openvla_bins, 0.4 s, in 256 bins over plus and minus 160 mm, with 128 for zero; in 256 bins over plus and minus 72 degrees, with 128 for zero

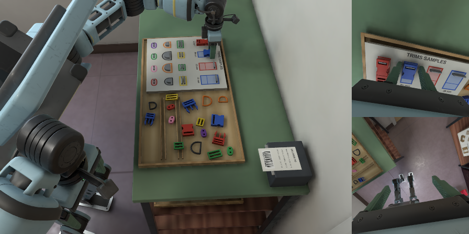R -179 158 621, 2 57 82, -27 79 -55, 110. L 145 -266 1240, 3 61 79, 4 79 -61, 44. Base. Camera 907, -2 -57 -82

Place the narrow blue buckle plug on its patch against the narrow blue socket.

128 128 128 128 128 128 255 128 126 125 128 128 128 102 128 128 128
